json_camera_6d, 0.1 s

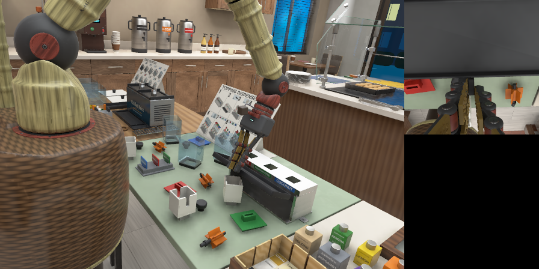R 109 98 932, -42 90 11, 56 35 -75, 7. Base. Camera 1337, 8 -93 -36
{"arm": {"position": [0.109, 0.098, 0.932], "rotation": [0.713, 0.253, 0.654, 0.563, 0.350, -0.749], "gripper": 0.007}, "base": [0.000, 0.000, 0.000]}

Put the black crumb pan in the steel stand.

{"arm": {"position": [0.119, 0.096, 0.940], "rotation": [0.682, 0.318, 0.658, 0.562, 0.347, -0.750], "gripper": 0.000}, "base": [0.000, 0.000, 0.000]}
